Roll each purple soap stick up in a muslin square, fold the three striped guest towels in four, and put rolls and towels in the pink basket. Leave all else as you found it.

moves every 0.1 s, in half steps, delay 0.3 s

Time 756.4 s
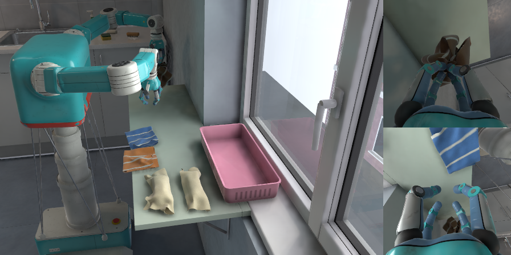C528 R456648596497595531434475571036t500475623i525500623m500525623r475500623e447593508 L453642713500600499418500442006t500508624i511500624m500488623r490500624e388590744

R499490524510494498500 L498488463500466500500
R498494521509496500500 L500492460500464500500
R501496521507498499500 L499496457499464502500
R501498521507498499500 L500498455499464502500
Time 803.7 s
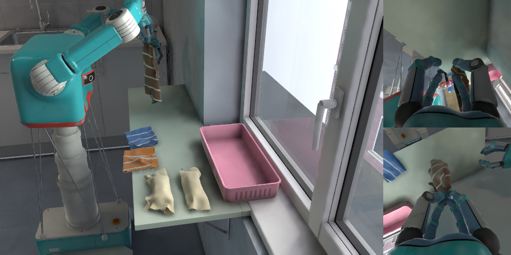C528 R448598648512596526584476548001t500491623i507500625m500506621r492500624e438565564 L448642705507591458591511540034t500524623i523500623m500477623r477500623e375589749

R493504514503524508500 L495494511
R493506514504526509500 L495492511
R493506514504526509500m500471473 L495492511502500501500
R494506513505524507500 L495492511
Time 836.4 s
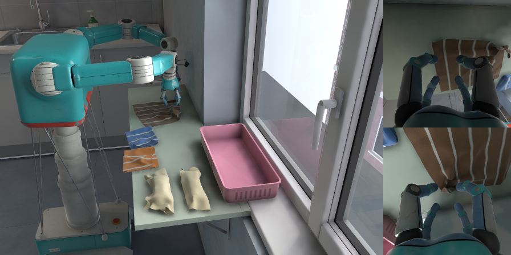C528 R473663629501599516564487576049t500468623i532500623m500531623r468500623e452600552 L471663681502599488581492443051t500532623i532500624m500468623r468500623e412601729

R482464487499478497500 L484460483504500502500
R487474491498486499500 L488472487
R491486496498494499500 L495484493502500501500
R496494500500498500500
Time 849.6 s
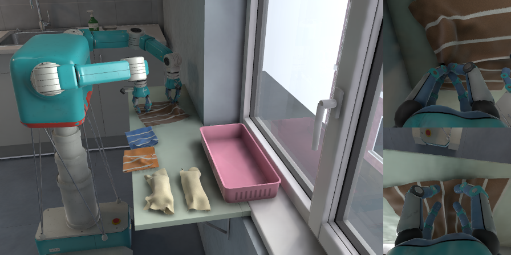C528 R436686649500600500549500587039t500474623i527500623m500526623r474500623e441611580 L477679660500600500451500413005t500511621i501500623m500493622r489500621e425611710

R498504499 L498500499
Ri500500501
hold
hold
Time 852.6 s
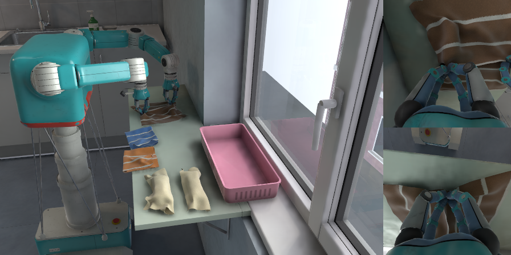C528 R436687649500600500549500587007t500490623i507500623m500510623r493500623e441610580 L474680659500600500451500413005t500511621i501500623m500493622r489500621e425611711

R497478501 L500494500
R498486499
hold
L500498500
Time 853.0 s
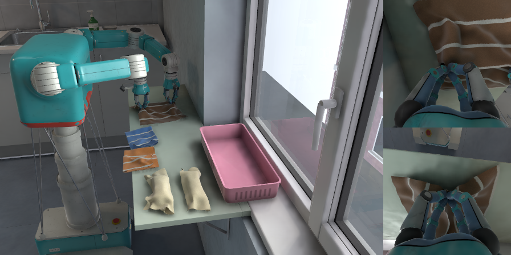C528 R437681649500600500549500587007t500490623i507500623m500510623r493500623e442607579 L474679660500600500451500413005t500511621i501500623m500493622r489500621e425611711

hold
hold
hold
hold
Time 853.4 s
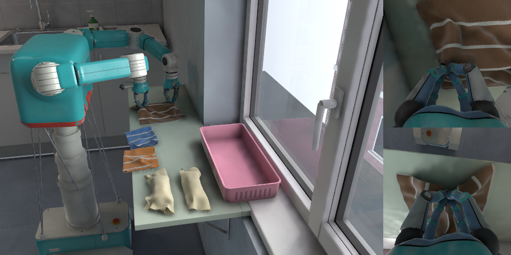C528 R437680649500600500549500587008t500490623i507500623m500511623r493500623e442606579 L475679660500600500451500413005t500511621i501500623m500493622r489500621e425610711

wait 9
R498494499 L498494499
R498484499 L498484499
R498470499 L498472499
R496458498499498497500 L498458499501498503500
R495448497e501466498 L496448500
R495442497e502462492 L498444499
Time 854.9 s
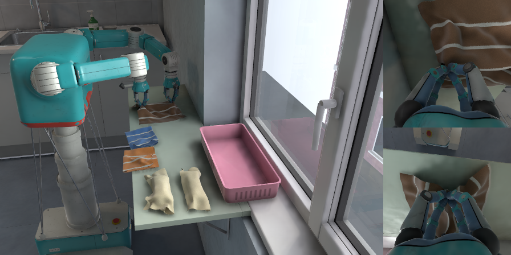C528 R437678649500600500549500587008t500490623i507500623m500511623r493500623e442605579 L475677660500600500451500413005t500511621i501500623m500493622r489500621e425610711

R495444497e501464494 L498444499
R496448496501498498500 L496448500499498502500
R496452494 L493454501499496502500
R496460489500490500500 L492460503499490502500
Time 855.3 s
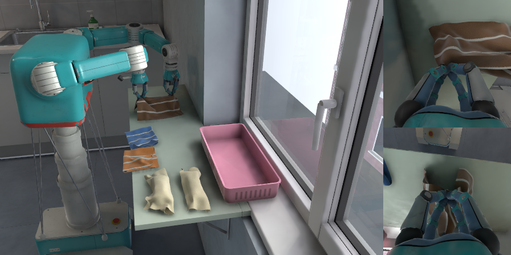C528 R436666648501600500548499588008t500490623i507500623m500511623r493500623e443598578 L474666659499600500452499412005t500511621i501500623m500493622r489500621e425605711

R498468486501482498500 L488468505499482502500
R500476482501478498500 L485476508499478502500
R501482480501474498500 L485482508499474502500
R502486479501474498500 L482484509499472502500
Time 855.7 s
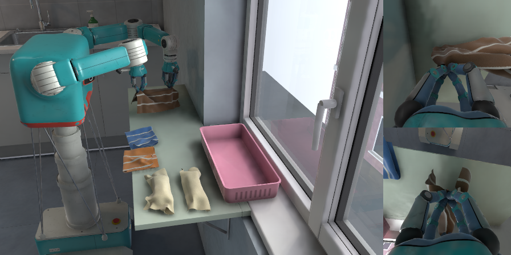C528 R436657646502600501541498591008t500490623i507500623m500511623r493500623e444591574 L473656660498600499459498409005t500511621i501500623m500493622r489500621e424599713

R500486478501474498500 L482484509499474502500
R499486479501474498500 L482484509499474502500
R502486479501474498500 L480486508498474504500
R502488479501474498500 L480488508498474504500
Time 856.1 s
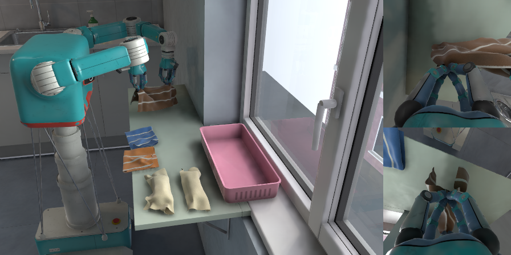C528 R436654642503600502525497597008t500490623i507500623m500511623r493500623e445590570 L470653662497600498476497403005t500511621i501500623m500493622r489500621e422597715

R501488480501474498500 L480488508499474502500
R500490482501474498500 L479488507499474502500
R503490481501474498500 L476490504499474502500
R503492481500474500500 L475492501499474502500
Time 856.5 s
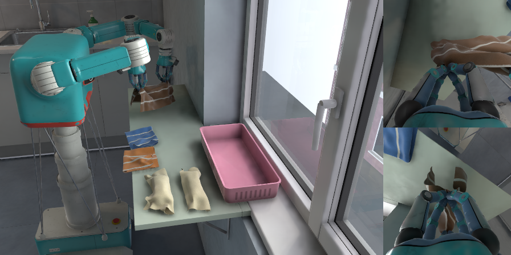C528 R437652637504600504505496600008t500490623i507500623m500511623r493500623e447589565 L466651664496600496496495400005t500511621i501500623m500493622r489500621e419596719

R502492483500474500500e504496482 L473494500501474503500
R504494484500474500500e504494482 L472494502502474501500e487490512
R504494484500474500500 L471494499500474500500e487488513
R503496486500474500500 L470496496500474500500e487490513
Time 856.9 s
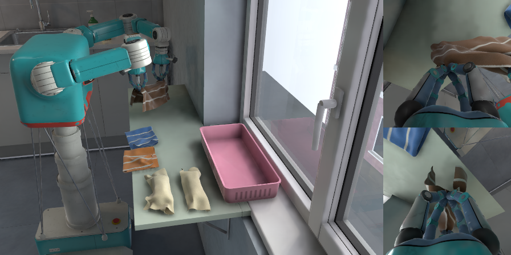C528 R438650633504600506482495598008t500490623i507500622m500511623r493500623e449588559 L460649664496600494518495402005t500511621i501500623m500493622r489500621e416594723

R504498487500474500500 L469498496500474500500
R504498487500474500500 L468496497500474500500
R504496487500474500500 L469496496500474500500
R504496487500474500500 L469496496500472500500
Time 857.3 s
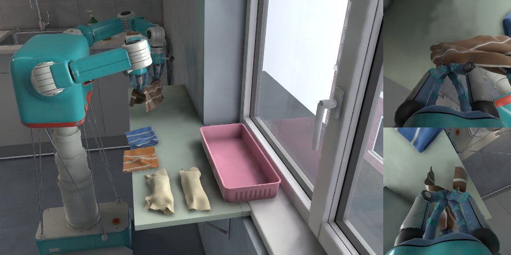C528 R439650630503600507463495593008t500490623i507500622m500511623r493500623e450589555 L454649664497600493537495407005t500511621i501500623m500493622r489500621e413592726

R503498486500474500500 L469498496502474501500
R503498486500474500500 L469498496501474503500
R504496487500472500500 L469496496500474500500
R504496487500472500500 L468496497500474500500
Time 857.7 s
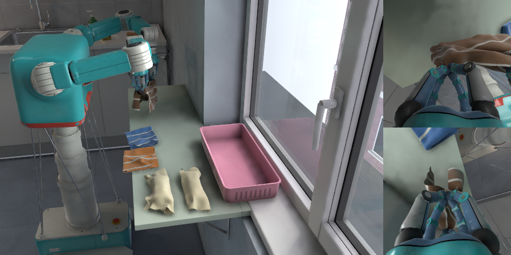C528 R440650627501600507445495583008t500490623i506500622m500511623r493500623e451590552 L447649663499600493555495417005t500511621i501500623m500493622r489500621e411591728

R504498487498474499500 L470498498500474500500
R504498487498474499500 L470498496500474500500
R504498487500476500500 L470498496500474500500
R503498490500480500500i472500477 L475496496500480500500
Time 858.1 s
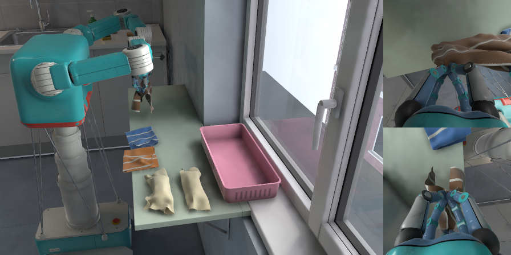C528 R441649624500600507429495570008t500490623i506500622m500511623r493500623e452591548 L441649662500600493571495430005t500511621i501500623m500493622r489500621e408590730

R501496494500486500500 L481496497502486501500
R500496496
L496498498499498502500
R498498499500500500500 L498498499
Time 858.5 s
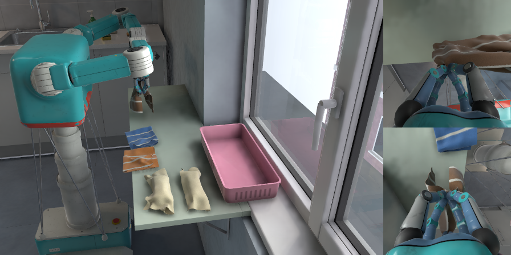C528 R442649622499600507419495558008t500490623i506500622m500511623r493500623e452592546 L436649662502600493581495442005t500511621i501500623m500493622r489500621e407589731

hold
hold
hold
hold
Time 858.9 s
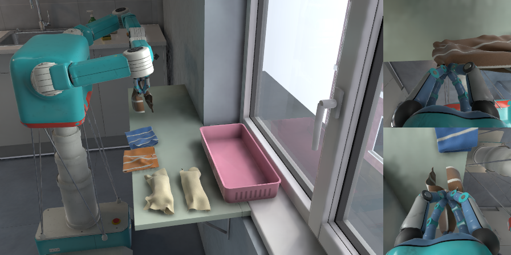C528 R442649621499600507418495558008t500490623i506500622m500511623r493500623e452592546 L436649661501600493582495443005t500511621i501500623m500493622r489500621e407589731

hold
L497498501501500498500
hold
hold
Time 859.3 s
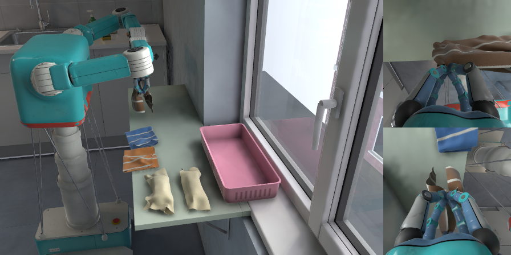C528 R442649621499600507418495558008t500490623i506500622m500511623r493500623e452592546 L436649661501600493582495442005t500511621i501500623m500493622r489500621e407589731

hold
hold
hold
hold
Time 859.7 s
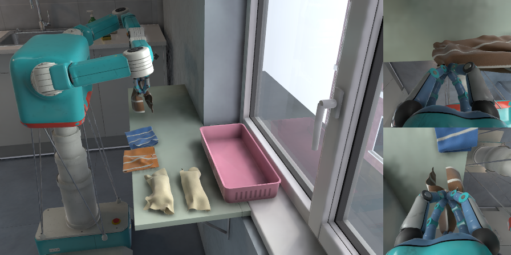C528 R442649621499600507418495558008t500490623i506500622m500511623r493500623e452592546 L436649662501600493582495442005t500511621i501500623m500493622r489500621e407589732

hold
R490498497497504501500 L490498497501500503500
R479500496496508504500 L481498497500500504500
R471500495493514505500e497490510 L472500497501500507500
R465500494490518506500 L464500496502500510500
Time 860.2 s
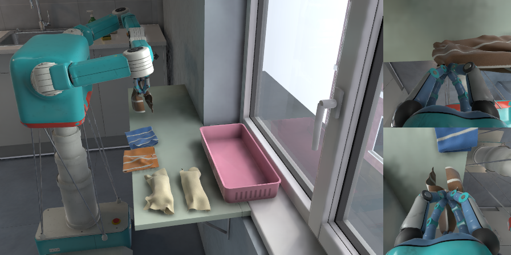C528 R442649621499600507419495558008t500490623i506500622m500511623r493500623e452592546 L435649662501600493582495442005t500511621i501500623m500493622r489500621e407589731

R463500493490518506500 L461500494502500510500
R462502492492518507500 L462502495502500510500
R462502492492518507500 L462502495502500510500
R462502492489518508500 L462502495502500510500
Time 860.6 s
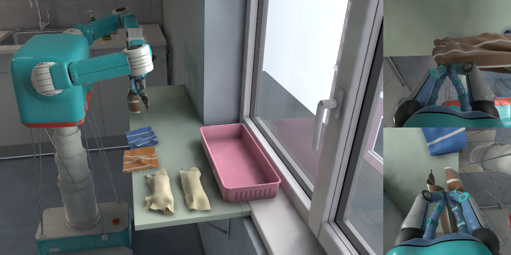C528 R436650620495600501426495567008t500490623i506500622m500511623r493500623e452591549 L429649661495600494582501442005t500511621i501500623m500493622r489500621e407589731

R464502491489518508500 L462500496502500510500
R464502491490518506500 L462500496502500510500
R462502490490518506500 L462500496503500508500e502494496
R464500491490518506500 L462502496503500508500
